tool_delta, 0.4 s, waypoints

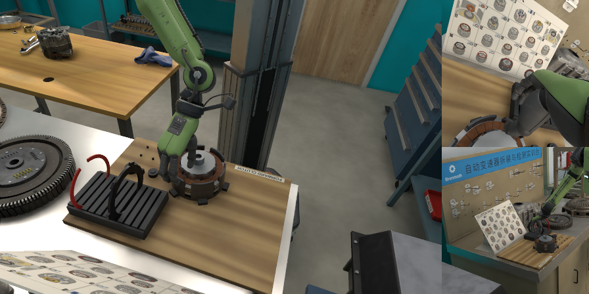R -58 492 463, 7 100 -2, -56 2 -83, 45, tips 15 19 125, 23 79 126, 6 78 126, -10 40 66. Base. Camera 617, 5 66 75, 100 -7 0

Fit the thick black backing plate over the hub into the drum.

R490525502509494441476t501510499i500488499m500488499r500500500 B500500500
